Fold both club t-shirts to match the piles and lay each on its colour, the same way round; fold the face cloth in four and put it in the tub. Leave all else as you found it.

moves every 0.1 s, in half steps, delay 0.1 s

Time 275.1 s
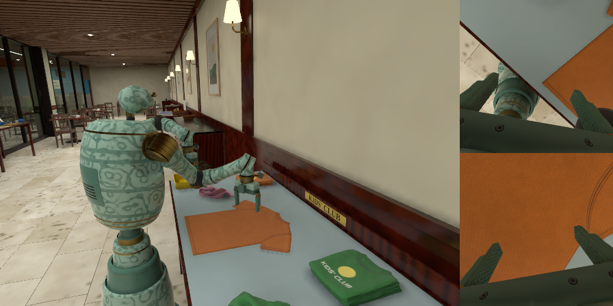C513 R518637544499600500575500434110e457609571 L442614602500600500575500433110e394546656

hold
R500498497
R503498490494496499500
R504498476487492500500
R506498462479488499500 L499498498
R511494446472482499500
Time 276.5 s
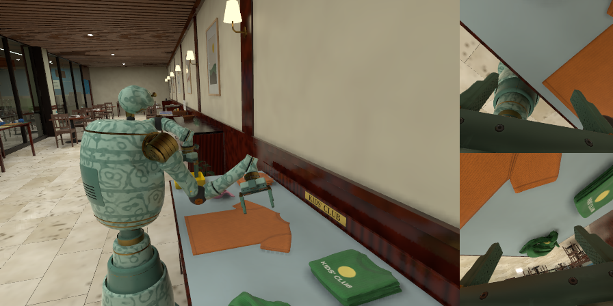C513 R530623508515568428596474495110e460623549 L442613602500600500575500433110e394546656

R567388491389442523500
R569392537384440524500
R569406586382438520500
R564424632384434516500e500504402
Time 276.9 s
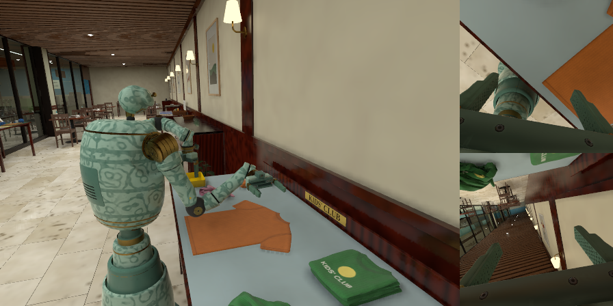C513 R543601506545505411589507545110e459629529 L442613602500600500575500433110e394546656

R555446672390432511500e508496418
R538468703401430506500e518488435
R518484723413424502500e531482451
R497496732428420498500e538478468
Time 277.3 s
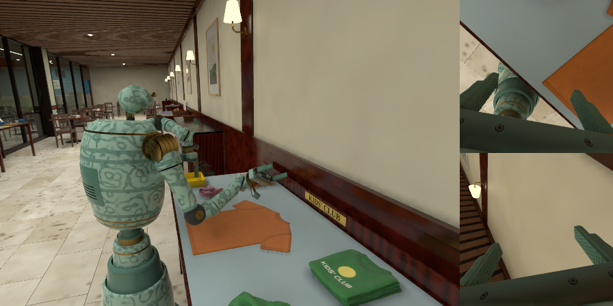C513 R555589540580455460560558555110e461628513 L442614602500600500575500433110e394546656

R474504735439416496500e545476483
R453508733446414496500e550472497
R431510722455412497500e555470508
R414516706459412499500e558466516
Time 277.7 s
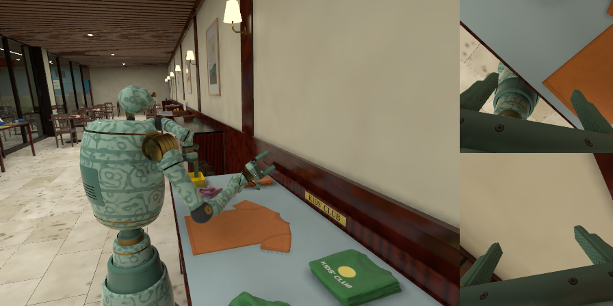C513 R551590589581451532530582549110e469624510 L442614602500600500575500433110e394546656

R397522688460412503500e558462523
R390528666459416509500e559456528
R388534640456420511500e560452532
R392540609454426513500e557448534
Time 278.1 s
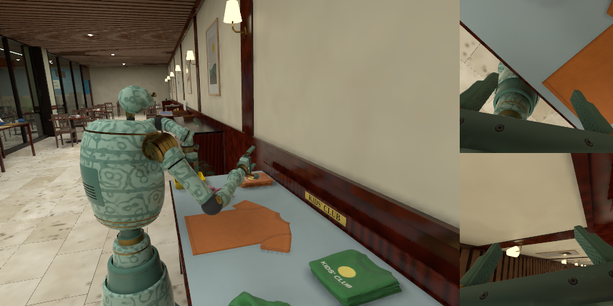C513 R531595629546470584502594533110e480617515 L442613602500600500575500433110e394546656

R400546583448434515500e554444534
R410550554444442513500
R428558528439452512500
R447558503437460510500
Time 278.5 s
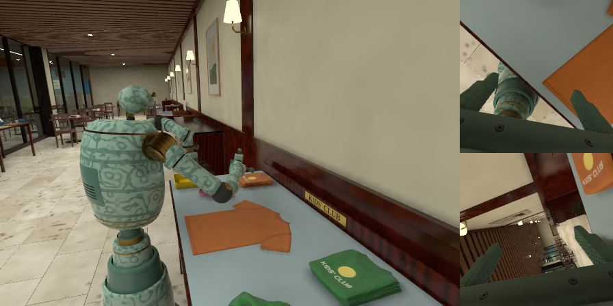C513 R510606647502506600486599494110e491607522 L442614602500600500575500433110e394546655

R465558481435470507500
R485554464435478504500
R501548449436486502500
R515540438436492499500
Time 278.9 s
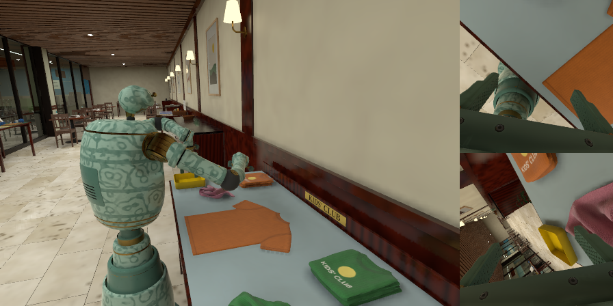C513 R502619644479549584487584448110e499594527 L442614602500600500575500433110e394546656

R527532431439496496500
R538522425442500494500
R545510425447504490500
R548502425450508488500
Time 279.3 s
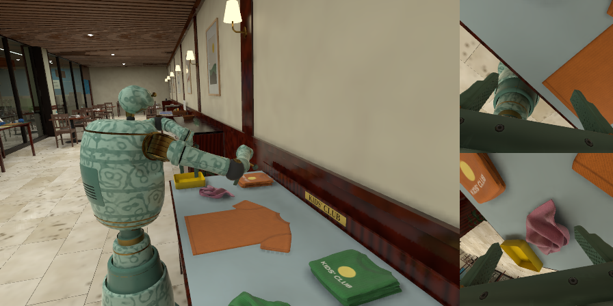C513 R507627630478581554491554416110e504583529 L442614602500600500575500433110e394546656

R549494427456510489500
R547488431460510488500
R546484435465510487500
R542482443469510489500
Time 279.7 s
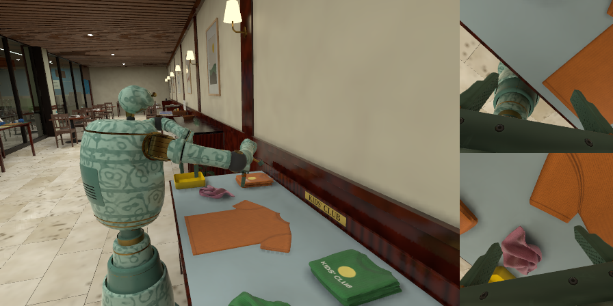C513 R518628614488596526488525404110e506575529 L442614602500600500575500433110e394546656

R537480449474508490500
R533480457478508491500
R526484465484506492500
R520486474487504493500
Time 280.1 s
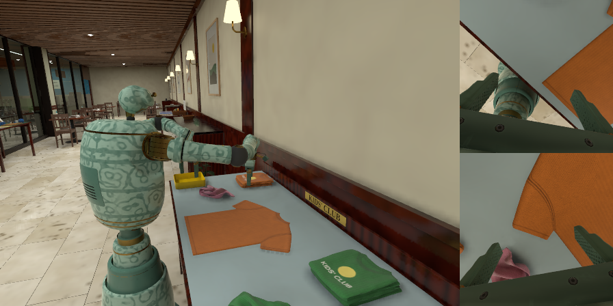C513 R526624602496600507483506402110e508569529 L442614602500600500575500433110e394546656

R512490483491504495500
R504494492
hold
R499498498
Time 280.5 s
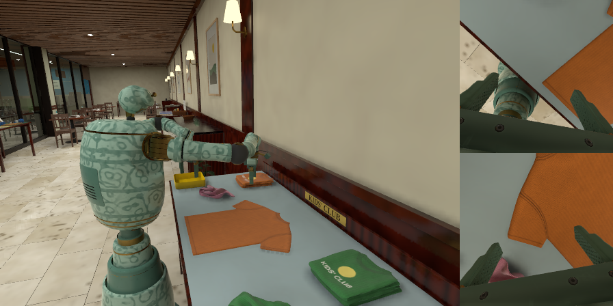C513 R529622598500600500480500402110e508567529 L442614602500600500575500433110e394546656

hold
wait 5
B500499501
B497496505
B493491511
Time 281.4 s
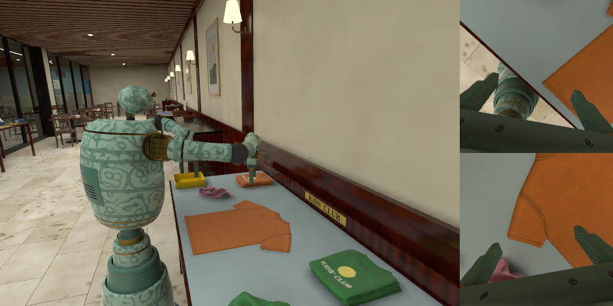C513 R529622598500600500480500402110e508567529 L442614602500600500575500433110e394546655

R499496498 B489485518
R498496497500500500500 B486479525
B483474532
B480470537
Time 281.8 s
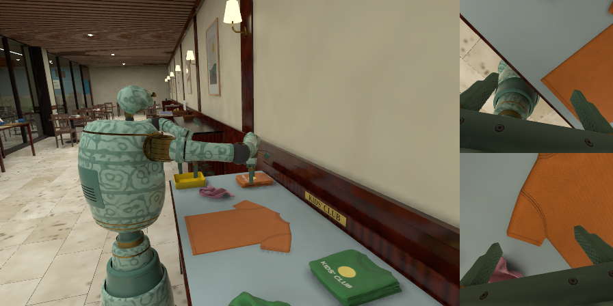C513 R528622599500600500485500401110e510567528 L441613598500600500578500437110e390546649

B477466541
R500498497 B475463544
B474461547
B474460548
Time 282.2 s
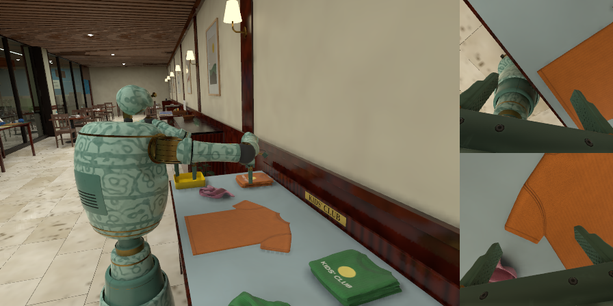C513 R526622601500600500497500400110e516567528 L439613590500600500585500447110e383546634

B474459549
B474460547
B475463545
B477465542
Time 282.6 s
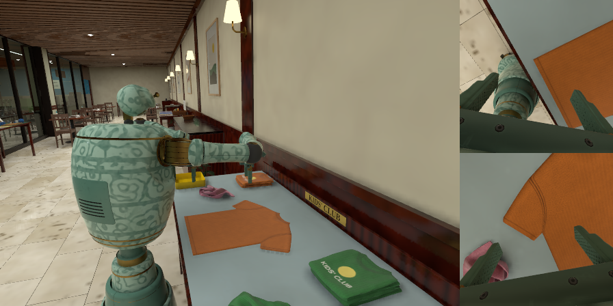C513 R523622602500600500511500401110e524567529 L439613579500600500591500459110e377546615

B480469537
B482473532
B485479527
B489484520
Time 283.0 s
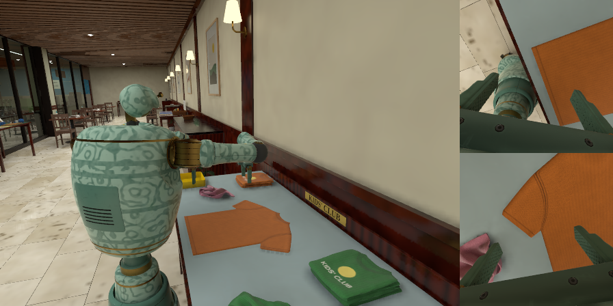C513 R521622603500600500522500402110e529567531 L439614570500600500595500470110e374546600

B493489513
hold
hold
hold
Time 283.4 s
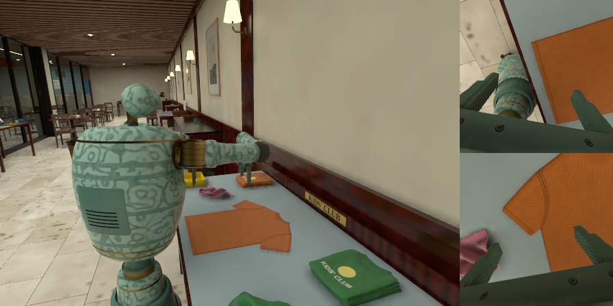C513 R520622603500600500526500404110e531567531 L440613567500600500597500474110e373546594

hold
hold
hold
hold
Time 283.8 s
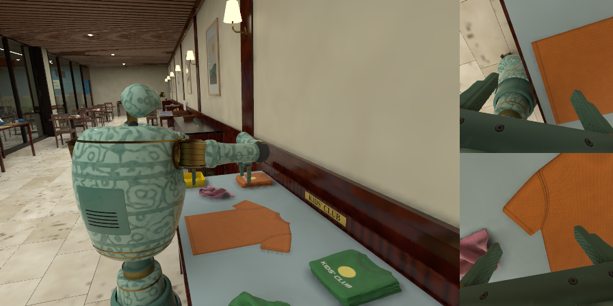C513 R519622603500600500526500403110e531567531 L440613567500600500596500474110e373546594

hold
R498508501500496500495 L500510500500506500495
R499518506500492500489 L500522503500514500489
R497526510500490500500 L501532504500520500500
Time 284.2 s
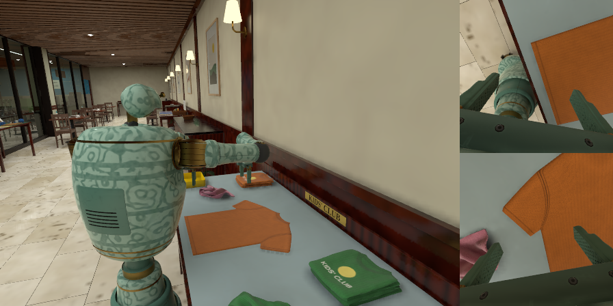C513 R519623603500600500528500404099e531567532 L440615567500600500596500471099e373547594

R497528510500490500492 L499536506500524500492
R499532511500488500500 L501542504500526500500
R497536512500486500490 L501546504500528500490
R497542515502484499500 L500550507502532499500
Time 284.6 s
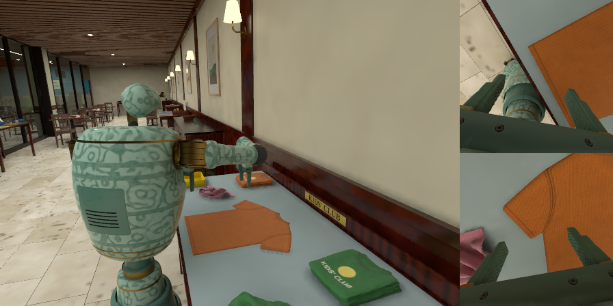C513 R519630606499600500536500407081e529570534 L440623569499600499589500454081e373554595

R497544515502482499490 L502552509502534499490
R497544515500482500500 L500556507500534500500
R497546515500482500490 L500558507500536500490e498558494
R498546517502482499500 L500558507500536500500e495560491
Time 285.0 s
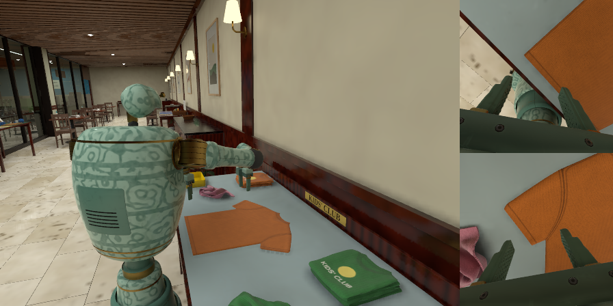C513 R518639609500600500548500412061e525575537 L440635570499600499575500434061e373564594

R497546515502482499490 L502556509502536499490
R495544516500482500500 L500556507502536499500
R497546515500482500492 L500556507500534500492
R497542515502484499500 L502552509500532500500
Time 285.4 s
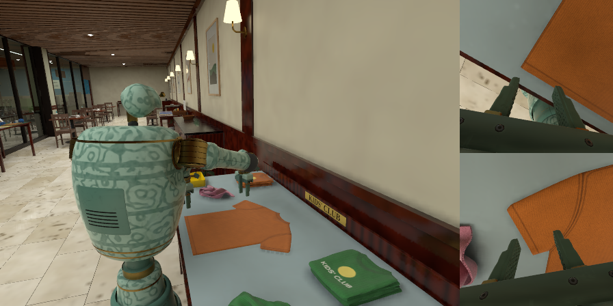C513 R518650613499600499559500419043e519580541 L441647572500600500555500416043e372576592

R498538514502486499494 L500546507502530499494
R497534512502486499500 L501542504502528499500
R497530512500488500495 L501538504500524500495
R497526510500490500500 L501532504500520500500
